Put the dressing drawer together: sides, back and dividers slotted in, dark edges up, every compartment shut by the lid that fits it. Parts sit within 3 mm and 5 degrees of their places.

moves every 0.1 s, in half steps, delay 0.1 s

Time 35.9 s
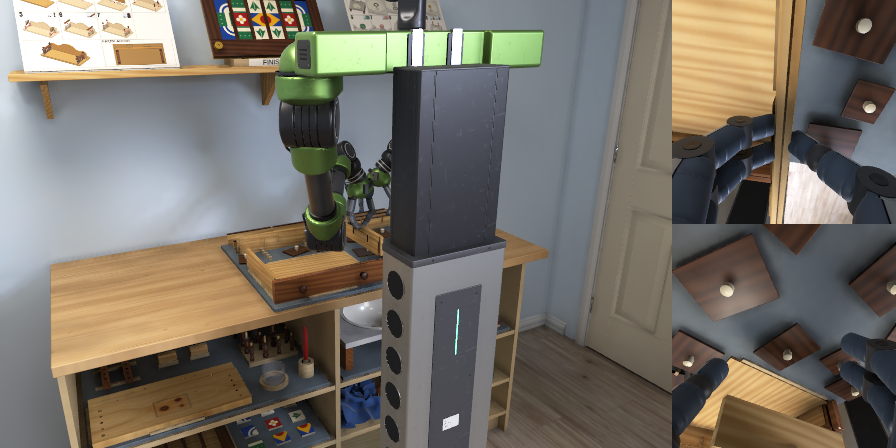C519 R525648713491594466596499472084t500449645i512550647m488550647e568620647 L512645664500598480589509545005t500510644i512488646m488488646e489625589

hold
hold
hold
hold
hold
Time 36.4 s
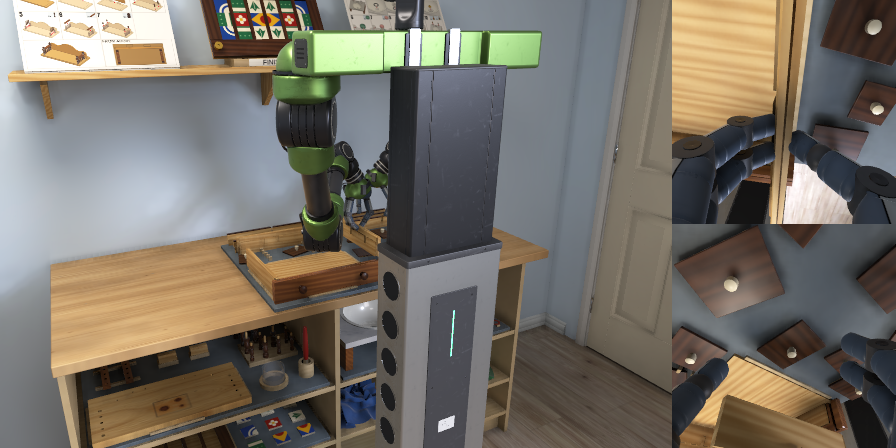C519 R526649714490593466596500472084t500449645i512550647m488550647e568620646 L513645664500598480589509545005t500511644i512488646m488488646e488625589

B500500500
L496502500
L500508506502500500500
L500512506
L500514502
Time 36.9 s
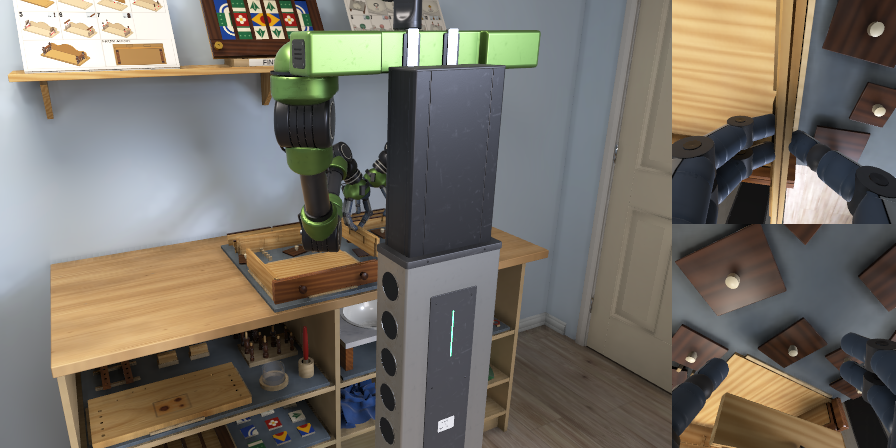C519 R526649714490593466596500472084t500449645i512550647m488550647e567620646 L512646665500598481589509545005t500511644i512488646m488488646e488625589

L498514498
L498514496
hold
hold
hold
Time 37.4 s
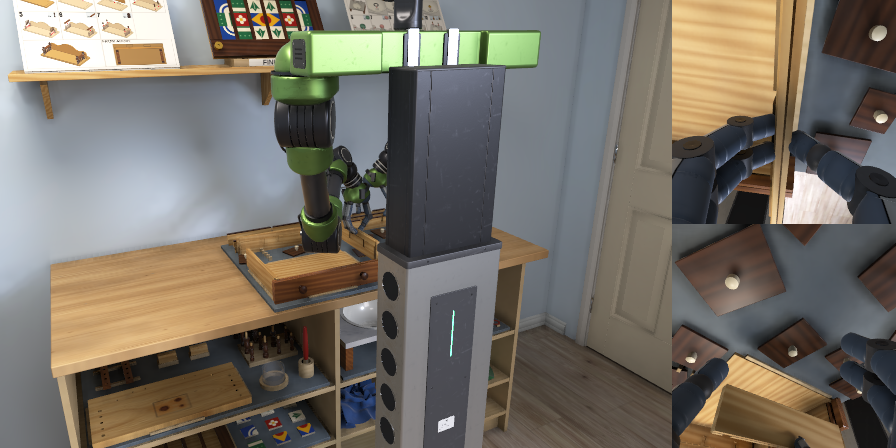C519 R526649713490593466596500472084t500449645i512550647m488550647e568620646 L511649665500598481589509545005t500511644i512488646m488488646e488625588

hold
hold
hold
L498522496
L498548494
L498566494
